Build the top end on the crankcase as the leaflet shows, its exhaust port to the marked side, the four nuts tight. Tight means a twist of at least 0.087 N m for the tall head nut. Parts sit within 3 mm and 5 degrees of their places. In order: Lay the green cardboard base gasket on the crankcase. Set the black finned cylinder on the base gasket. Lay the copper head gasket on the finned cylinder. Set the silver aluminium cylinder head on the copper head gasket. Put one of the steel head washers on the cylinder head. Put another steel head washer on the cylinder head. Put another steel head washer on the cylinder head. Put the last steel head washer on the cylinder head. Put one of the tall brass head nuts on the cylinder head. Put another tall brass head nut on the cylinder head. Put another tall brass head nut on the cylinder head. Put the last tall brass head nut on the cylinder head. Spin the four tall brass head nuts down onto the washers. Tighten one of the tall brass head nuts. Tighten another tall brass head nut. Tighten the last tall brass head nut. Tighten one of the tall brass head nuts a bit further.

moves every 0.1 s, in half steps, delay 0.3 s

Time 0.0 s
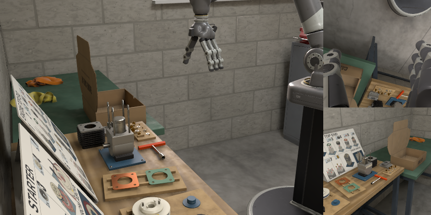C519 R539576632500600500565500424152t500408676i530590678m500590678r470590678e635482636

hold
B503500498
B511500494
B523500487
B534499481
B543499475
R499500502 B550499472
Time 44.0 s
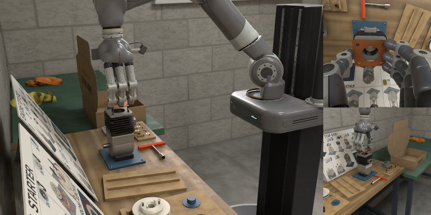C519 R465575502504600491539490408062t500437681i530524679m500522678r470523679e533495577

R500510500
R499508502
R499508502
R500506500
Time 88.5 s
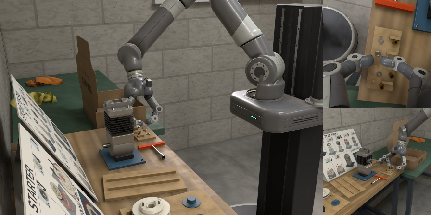C519 R480618555518589458413494451012t500482658i530625657m500516660r470625657e542494602

hold
hold
Rt500504500m500496500
Rt500505500m500495500
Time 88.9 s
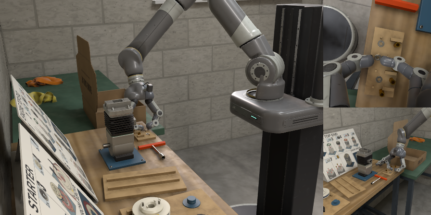C519 R481621553518589458413494451011t500482658i530625657m500516660r470625657e540494601

Rt500505500
Rt500504500m500495500
Rt500503501m500501500
Rt500503501m500501500
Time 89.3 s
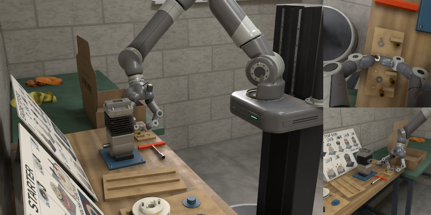C519 R481621553518589458413494451006t500484657i530625657m500514660r470625657e540494601

Rt500498500m500499499
Rt500499500i500497502m500495498r500498502
Rt500500499i500493506m500493497r500493506
R502500501i500493506r500493506
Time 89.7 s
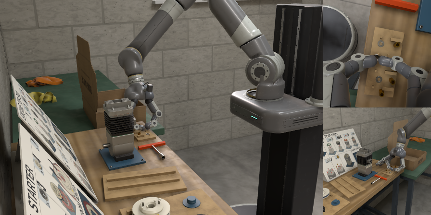C519 R481621553518589458413494451002t500489657i530625657m500513660r470625657e540494601

R501496503i500492506r500492506
R499488502i500492506r500492506
R499480502t500501500i500492506r500492506
R499472502i500492505m500497499r500492505
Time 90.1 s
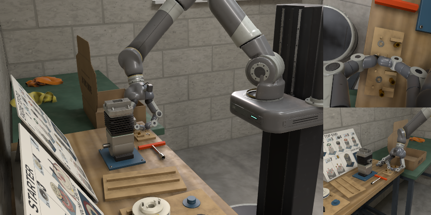C519 R481621553518589458413494451000t500488656i530618662m500510659r470619662e541494601

R497470501t500502500i500492505r500492505
R499478502r500494504
R499490502i500494503r500494503
Rr500496502
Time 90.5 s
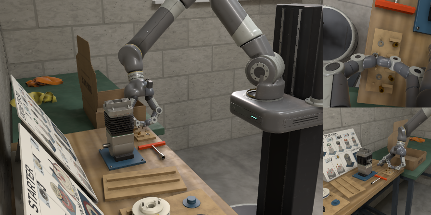C519 R481616554517589458413494451000t500488656i530608670m500508659r470608669e544492600

Ri500496502m500497498
R500500500i500499500r500499500
R499498504t500499500i500507496m500500499r500507496
R495496509t500495501i500516490m500506501r500516490
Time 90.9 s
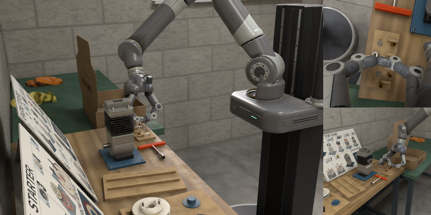C519 R481614554517589458413494451000t500488657i530601673m500508659r470602673e544491600

R494494513t500493501i500516490m500508501r500516489
R496494513i500517488r500515488
R497496510r500510492
R496496507
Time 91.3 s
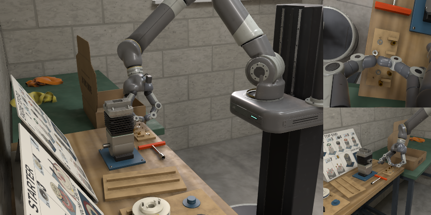C519 R480613555518589458413494450002t500486657i530611667m500511659r470612667e544491600

Ri500502498
hold
hold
hold
